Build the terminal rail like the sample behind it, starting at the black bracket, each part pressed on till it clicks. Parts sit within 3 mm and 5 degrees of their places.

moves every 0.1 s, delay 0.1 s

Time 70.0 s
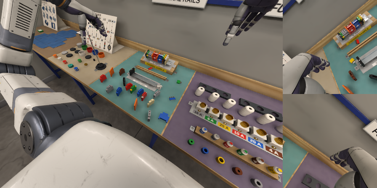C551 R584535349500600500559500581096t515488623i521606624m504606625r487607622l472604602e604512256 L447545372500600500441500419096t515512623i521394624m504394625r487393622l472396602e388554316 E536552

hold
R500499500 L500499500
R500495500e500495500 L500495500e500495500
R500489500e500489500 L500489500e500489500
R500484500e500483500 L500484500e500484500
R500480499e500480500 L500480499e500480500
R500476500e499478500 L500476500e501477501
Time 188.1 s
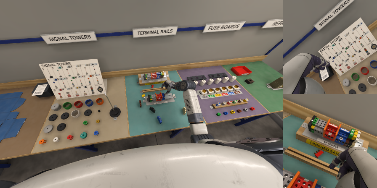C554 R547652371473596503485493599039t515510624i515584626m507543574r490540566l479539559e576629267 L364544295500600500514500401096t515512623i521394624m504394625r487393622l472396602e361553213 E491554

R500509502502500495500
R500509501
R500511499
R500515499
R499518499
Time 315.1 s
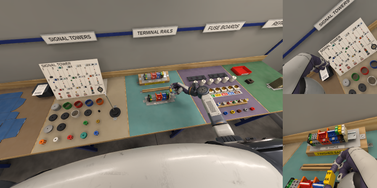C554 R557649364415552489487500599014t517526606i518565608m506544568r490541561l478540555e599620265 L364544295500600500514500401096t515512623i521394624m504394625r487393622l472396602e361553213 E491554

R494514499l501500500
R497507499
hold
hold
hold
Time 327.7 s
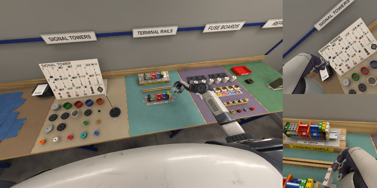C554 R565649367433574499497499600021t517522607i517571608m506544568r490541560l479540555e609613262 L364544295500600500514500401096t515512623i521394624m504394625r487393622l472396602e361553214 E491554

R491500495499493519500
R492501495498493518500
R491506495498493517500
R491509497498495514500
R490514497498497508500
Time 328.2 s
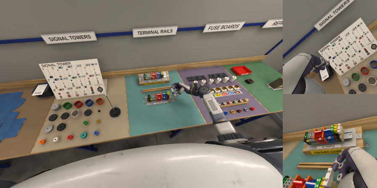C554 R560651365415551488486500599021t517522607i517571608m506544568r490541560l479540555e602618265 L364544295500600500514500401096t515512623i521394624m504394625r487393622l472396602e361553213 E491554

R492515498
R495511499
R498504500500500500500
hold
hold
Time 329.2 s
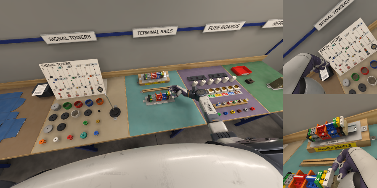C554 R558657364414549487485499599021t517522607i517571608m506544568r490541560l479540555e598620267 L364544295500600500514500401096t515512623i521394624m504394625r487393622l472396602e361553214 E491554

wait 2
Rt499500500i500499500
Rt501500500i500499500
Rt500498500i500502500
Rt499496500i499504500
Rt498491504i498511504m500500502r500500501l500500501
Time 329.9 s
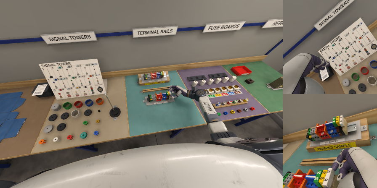C554 R558657364414550487485499599026t516518607i516574608m506544568r490541560l479540555e598620267 L364544295500600500514500401096t515512623i521394624m504394625r487393622l472396602e361553214 E491554

Rt499488512i499518516m500500504r500500502l500500502
Rt499487516i499513515m500500504r500500503l500500503
Rm500500503l500500502
Rm500500502r500500502l500500502
Rr500500502
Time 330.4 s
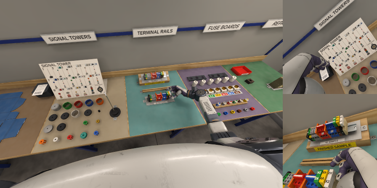C554 R558657364414550487485499599048t515504624i515589624m506543573r490541564l478540558e598620267 L364544295500600500514500401096t515512623i521394624m504394625r487393622l472396602e361553214 E491554

Rm500500501
Rl501500501
R500495500500500499500r500499501
R500485500501500497500l500499501
R500479503503500490500l500499501
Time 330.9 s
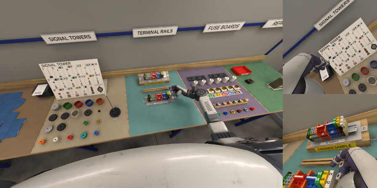C554 R558654364415551488485499599048t515504624i515589624m506543574r490540566l479540559e599619266 L364544295500600500514500401096t515512623i521394624m504394625r487393622l472396602e361553213 E491554

R499478508505500479500
R497481513507501470500
R496486515508501467500
R496493515508501468500
R497497515508502469500
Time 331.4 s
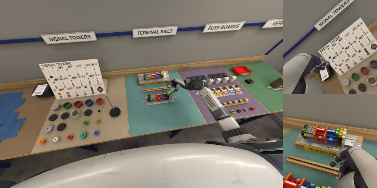C554 R558647371451587497484495599048t515504624i515589624m506543574r490540566l478539560e609611270 L364544295500600500514500401096t515512623i521394624m504394625r487393622l472396602e361553214 E491554

R498501512508502473500
R500505508506502480500
R500508503503501489500
R500508501
R500509500500500499500
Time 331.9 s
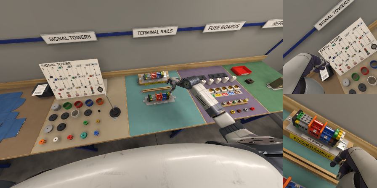C554 R559650375479598506485491598048t514503624i515589624m506543574r490540566l478539560e607611273 L364544295500600500514500401096t515512623i521394624m504394625r487393622l472396602e361553214 E491554

R500512500t499501500
R500516499t499502500
R500518499
R501519499
R501519500t498502500
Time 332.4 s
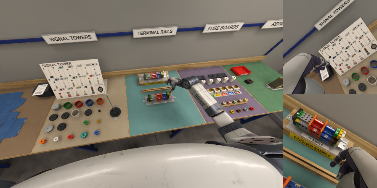C554 R559650376480598505485492598048t515504623i515589624m506543574r490540566l478539560e607611276 L364544296501600500514500401096t515512623i521394624m504394625r487393622l472396602e362553215 E491554

R500519500
Rt497502499
hold
R500514500t499499501i500502501
R500504500t499499502
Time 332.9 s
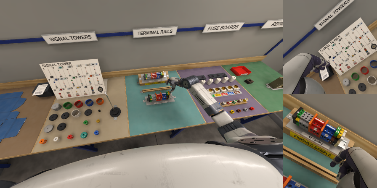C554 R559650376480598503484493599048t514504623i515590625m506543574r490540566l478539560e607611276 L364544296500600500514500401096t515512623i521394624m504394625r487393622l472396602e361553215 E491554

R501494499
R502483495t499498501
R507475481500500502500t500499500
R514478459497500503500t501499500
R519486448496500503500
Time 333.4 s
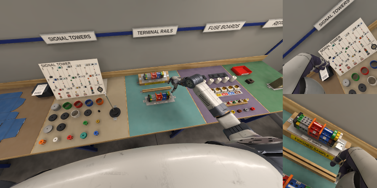C554 R562642367478598502485494599051t514502625i515591625m506543574r490540566l478539560e614607268 L364544295500600500514500401096t515512623i521394624m504394625r487393622l472396602e361553213 E491554

R519496447496500503500t501500500
R516504458496499503500
R510509472496499502500
R505508485
R502504495
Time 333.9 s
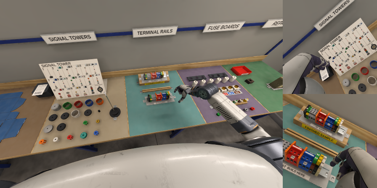C554 R568643347475597497485499599050t515502625i515591625m506543574r490540566l478539560e624600252 L364544295500600500514500401096t515512623i521394624m504394625r487393622l472396602e361553214 E491554

hold
hold
hold
hold
hold
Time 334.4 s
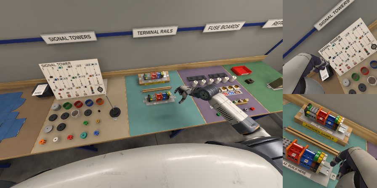C554 R569643347475597496484500599050t515502625i515591625m506543574r490540566l478539560e624600252 L364544295500600500514500401096t515512623i521394624m504394625r487393622l472396602e361553214 E491554

hold
hold
hold
hold
hold
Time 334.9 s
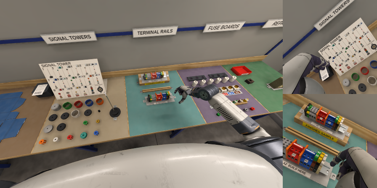C554 R569643347475597496484500599050t515502625i515591625m506543574r490540566l478539560e624600252 L364544295500600500514500401096t515512623i521394624m504394625r487393622l472396602e361553214 E491554

done
